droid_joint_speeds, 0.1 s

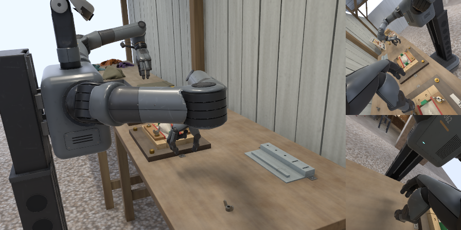R joints 75 66 -70 122 128 -86 -92, 374 -106 95, 1 0 -100, -95 32 0, 45, tips 16 16 123, 26 77 125, 6 78 124, -13 40 66. L joints 62 108 -59 77 144 -103 -95, 416 539 242, 0 0 -100, 0 100 0, 71, tips 16 -3 123, 27 -90 125, 6 -90 125, -13 -40 66. Torso joints 617. Base. Camera 23 -981 542, 32 89 -32, 93 -36 -6

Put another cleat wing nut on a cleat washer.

[-0.10, 0.45, -0.08, -0.01, -0.03, -0.35, -0.82, 0.53, 0.000, 0.000, 0.000, 0.000, 0.000, 0.000, 0.000, 0.000, 0.000, 0.000, 0.000, 0.000, 0.01, 0.00, 0.01, -0.01, -0.01, -0.02, 0.02, 0.26, 0.000, 0.000, 0.000, 0.000, 0.000, 0.000, 0.000, 0.000, 0.000, 0.000, 0.000, 0.000, -0.007, 0.000, 0.000, 0.00]
